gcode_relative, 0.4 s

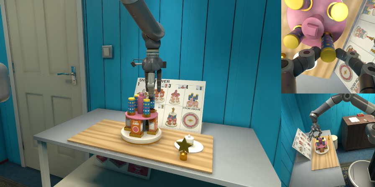R 748 -25 227, 3 2 -100, 86 51 4, 24, tips 0 -25 175, 30 94 176, 0 23 178, -30 95 176. Camera 38 -522 393, 77 61 -19, 62 -78 1

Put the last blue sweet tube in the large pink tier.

G91 G1 X-0.9 Y0.6 Z-6.8 A0.1 B-0.5 C-0.6 S9.0
